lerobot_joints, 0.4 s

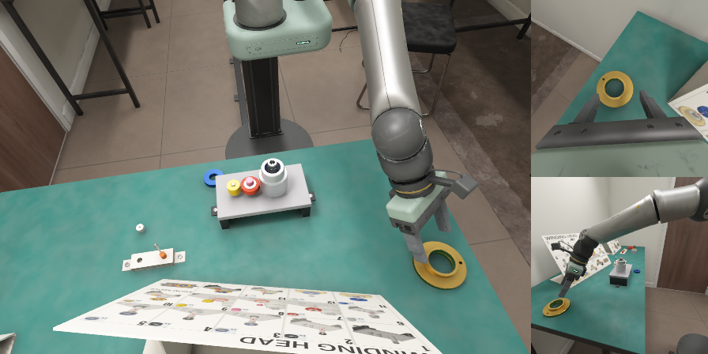R joints -27 72 -40 52 -107 -46 -61, 824 203 81, 44 33 -83, 60 -80 0, 72. Torso joints 495. Base. Camera 1053 -98 643, -61 4 -80, 14 99 -6
{"j1.pos": -27.0, "j2.pos": 71.6, "j3.pos": -40.4, "j4.pos": 52.4, "j5.pos": -107.0, "j6.pos": -46.4, "j7.pos": -61.0, "grip.pos": 65, "t1.pos": 495.1, "forward.pos": 0.0, "left.pos": 0.0, "turn_left.pos": 0.0}

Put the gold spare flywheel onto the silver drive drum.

{"j1.pos": -24.1, "j2.pos": 77.3, "j3.pos": -39.7, "j4.pos": 41.0, "j5.pos": -107.9, "j6.pos": -49.6, "j7.pos": -60.1, "grip.pos": 65, "t1.pos": 495.1, "forward.pos": 0.0, "left.pos": 0.1, "turn_left.pos": 0.0}
